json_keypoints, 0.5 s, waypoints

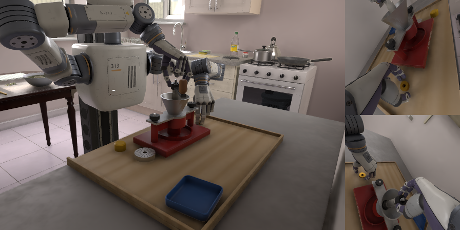R 462 -30 1041, 10 -5 -99, 77 64 5, 22, tips 16 29 124, 24 65 125, 5 67 125, -10 40 61, -20 39 55. L 423 154 861, -1 0 -100, -76 65 1, 40, tips 15 -19 124, 24 -74 125, 6 -75 125, -10 -41 64, -22 -40 59. Base. Camera 1004 -589 1210, -66 67 -34, 70 71 3
{"right": {"points": [449.8, -24.1, 1159.9, 445.9, -43.1, 1039.7, 478.0, -16.5, 1041.6], "thumb": [16.0, 29.3, 123.5], "index": [24.4, 65.2, 124.8], "middle": [5.3, 66.9, 124.6], "ring": [-9.7, 40.1, 61.0], "little": [-20.5, 39.2, 54.7]}, "left": {"points": [424.0, 153.9, 980.8, 400.6, 173.8, 861.0, 446.1, 134.7, 860.7], "thumb": [14.6, -19.2, 124.0], "index": [24.0, -74.0, 125.4], "middle": [6.3, -74.6, 125.4], "ring": [-9.9, -41.3, 64.3], "little": [-21.6, -39.5, 58.6]}, "base": [0.0, 0.0, 0.000]}

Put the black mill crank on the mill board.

{"right": {"points": [450.9, -23.8, 1169.9, 452.8, -38.3, 1050.1, 473.3, -21.2, 1051.3], "thumb": [16.5, 45.9, 118.5], "index": [22.4, 58.2, 122.8], "middle": [6.2, 57.4, 121.6], "ring": [-10.6, 41.7, 56.2], "little": [-20.7, 39.7, 52.2]}, "left": {"points": [424.4, 153.6, 980.7, 401.0, 173.6, 860.9, 446.4, 134.5, 860.5], "thumb": [14.7, -19.3, 124.1], "index": [24.0, -73.7, 125.8], "middle": [6.3, -75.5, 125.4], "ring": [-9.9, -40.5, 65.8], "little": [-21.3, -39.5, 58.9]}}
